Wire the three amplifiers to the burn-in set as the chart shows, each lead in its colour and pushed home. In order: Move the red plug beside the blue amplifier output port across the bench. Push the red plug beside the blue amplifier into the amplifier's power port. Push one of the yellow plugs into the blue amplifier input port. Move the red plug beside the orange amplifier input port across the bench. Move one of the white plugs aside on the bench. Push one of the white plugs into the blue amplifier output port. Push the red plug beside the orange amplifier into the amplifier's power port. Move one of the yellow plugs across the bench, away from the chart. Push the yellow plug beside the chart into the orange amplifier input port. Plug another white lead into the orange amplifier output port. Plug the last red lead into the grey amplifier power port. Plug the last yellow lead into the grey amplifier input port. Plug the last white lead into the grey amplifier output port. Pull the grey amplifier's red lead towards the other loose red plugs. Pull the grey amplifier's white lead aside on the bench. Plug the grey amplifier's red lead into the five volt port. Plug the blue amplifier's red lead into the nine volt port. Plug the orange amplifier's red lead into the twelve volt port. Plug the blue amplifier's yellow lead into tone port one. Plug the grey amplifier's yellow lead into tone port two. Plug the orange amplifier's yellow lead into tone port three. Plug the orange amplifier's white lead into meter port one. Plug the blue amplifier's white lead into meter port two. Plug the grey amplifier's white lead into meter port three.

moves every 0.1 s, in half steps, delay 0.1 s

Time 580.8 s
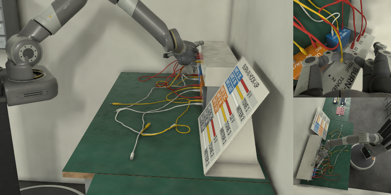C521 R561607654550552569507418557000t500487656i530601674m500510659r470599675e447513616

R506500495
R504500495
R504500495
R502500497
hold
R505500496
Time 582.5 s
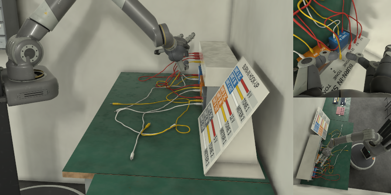C521 R548602650550555566507421561020t500478658i530624657m500520660r470620661e438504613

R406484489472496504500r500503497
R422496461472490504500r500503497
R449516424478482503500
R469532402480478503500r500503497
R474534395482476501500r500503497
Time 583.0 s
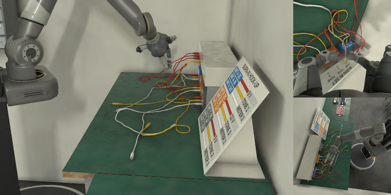C521 R528602638544570557500437577020t500478658i530625657m500520660r470618663e421491607

R471532396480476500500r500503497
R472534394480476500500r500505496
R476530409483480500500e521508486
R482522434487486500500r500506495
R488516453490488500500r500505495e510502480
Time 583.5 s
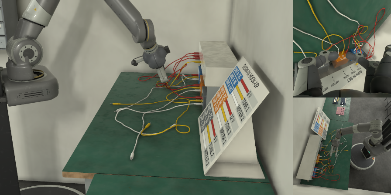C521 R520610612534578553483450585020t500478658i530625657m500520660r470620661e426491600

R490514457493490500500r500504496e507496458
R489514454493490500500r500504496e503492440
R488512456491490498500e499490434
R488512459491492498500e498492436
R488512459494492498500e496496439
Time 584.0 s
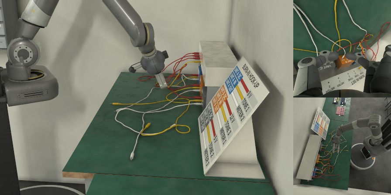C521 R517614599530582549473457586020t500478658i530625657m500520660r470621661e427490587

R488512459494490498500e496500442
R488512459493490500500e497500445
R487512458491490498500e495500446
R486514455492490497500e492502444
R488514453492490497500e492504444
